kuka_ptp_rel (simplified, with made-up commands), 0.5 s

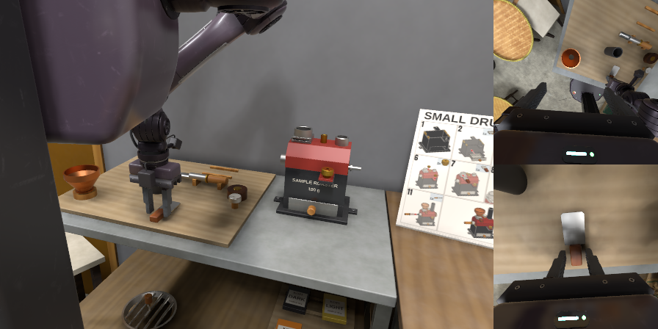R joints 88 3 -127 93 -53 -4 13, 383 1 35, 0 0 -100, -25 -97 0, 37. L joints 138 40 -129 109 -73 31 152, 462 213 351, 0 0 -100, 0 -100 0, 110. Torso joints 835. Base. Camera -336 -255 439, 93 6 -36, 7 -100 2

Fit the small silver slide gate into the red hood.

R: PTP_REL {A1 -1.54, A2 -0.06, A3 0.25, A4 -1.37, A5 -0.18, A6 -0.63, A7 -1.06}
R: GRIP(0.0)
L: PTP_REL {A1 -0.04, A2 0.03, A3 -0.03, A4 0.00, A5 0.03, A6 -0.05, A7 -0.02}
